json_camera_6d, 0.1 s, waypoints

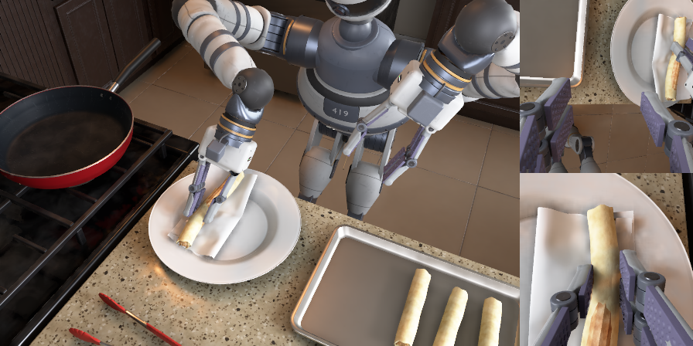R -103 64 866, -40 88 26, -89 -44 15, 22. L 168 -24 728, -46 67 58, -85 -52 -8, 60. Camera 1606, 0 -71 -70
{"right": {"position": [-0.103, 0.064, 0.866], "rotation": [-0.242, 0.169, -0.955, -0.885, -0.441, 0.146], "gripper": 0.022}, "left": {"position": [0.168, -0.024, 0.728], "rotation": [-0.248, 0.527, -0.813, -0.851, -0.520, -0.077], "gripper": 0.060}}

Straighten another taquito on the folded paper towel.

{"right": {"position": [-0.102, 0.063, 0.865], "rotation": [-0.241, 0.168, -0.956, -0.886, -0.441, 0.146], "gripper": 0.036}, "left": {"position": [0.168, -0.024, 0.728], "rotation": [-0.241, 0.530, -0.813, -0.851, -0.519, -0.085], "gripper": 0.060}}
